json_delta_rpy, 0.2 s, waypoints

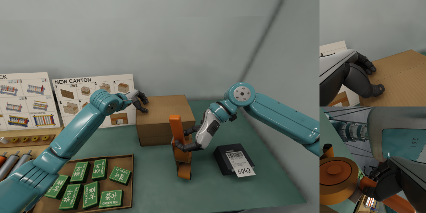R 378 -72 247, 26 69 -68, -96 28 -7, 16, tips 18 30 124, 21 61 125, 4 60 124. L 580 66 212, 13 -56 -82, -99 -9 -10, 40, tips 17 -21 124, 21 -75 125, 4 -77 125. Base. Head 0 44. Camera 140 0 634, 72 0 -69, 0 -100 0

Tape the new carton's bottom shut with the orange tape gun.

{"right": {"position": {"x": 33.4, "y": -32.7, "z": 10.1}, "rotation": {"roll": 3.2, "pitch": -1.9, "yaw": -12.8}, "grip": 0.01, "thumb": {"thumb_x": -1.0, "thumb_y": 26.3, "thumb_z": -10.0}, "index": {"index_x": -0.3, "index_y": -17.9, "index_z": -7.3}, "middle": {"middle_x": 0.5, "middle_y": -7.1, "middle_z": -2.8}}, "left": {"position": {"x": -0.3, "y": -0.1, "z": -5.1}, "rotation": {"roll": 0.2, "pitch": 0.5, "yaw": 0.0}, "grip": 0.45, "thumb": {"thumb_x": -1.9, "thumb_y": 2.6, "thumb_z": 0.8}, "index": {"index_x": 0.0, "index_y": -0.1, "index_z": 0.0}, "middle": {"middle_x": -0.5, "middle_y": -1.0, "middle_z": 0.6}}, "base": {"forward": 0.0, "left": -0.1, "turn_left": 0.0}, "head": {"pan": 0.1, "tilt": 0.0}}
